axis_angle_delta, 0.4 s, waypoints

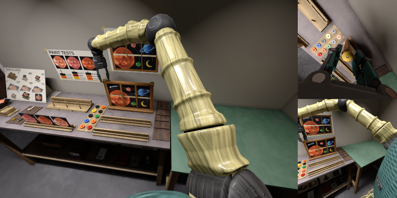R 941 -273 265, 0 -1 -100, -21 -98 1, 40. Base. Head -38 37. Camera 119 -55 660, 63 -49 -60, -62 -79 0

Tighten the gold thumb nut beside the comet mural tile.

position: -0.1 0.0 0.0; rotation: 0.01 0.02 1.00 10.5
base: 0.1 0.0 0.0
